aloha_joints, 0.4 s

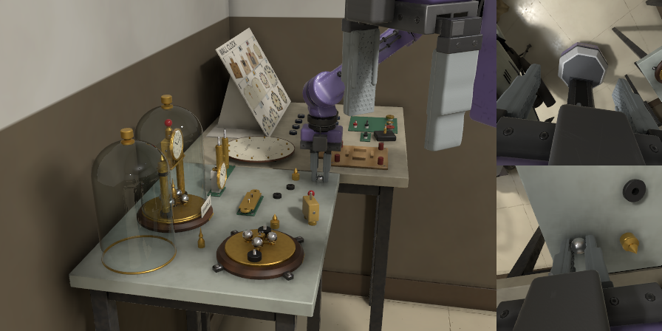R joints 88 134 54 111 -87 -64 -52, 134 -584 17, 0 0 -100, 78 -63 0, 18. L joints 142 19 46 82 -8 -99 69, 531 125 414, 0 0 -100, 0 -100 0, 94. Torso joints 820. Base. Camera 836 473 551, -40 -84 -37, -90 44 -2
[2.482, 0.331, 0.795, 1.424, -0.144, -1.726, 1.206, 1.00, 1.534, 2.333, 0.940, 1.944, -1.514, -1.117, -0.903, 0.19, 0.820, 0.000, 0.000, 0.000]

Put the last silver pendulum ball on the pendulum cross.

[2.477, 0.336, 0.800, 1.427, -0.152, -1.724, 1.209, 1.00, 1.465, 2.388, 1.110, 2.075, -1.427, -1.256, -0.819, 0.00, 0.822, 0.000, 0.000, 0.000]
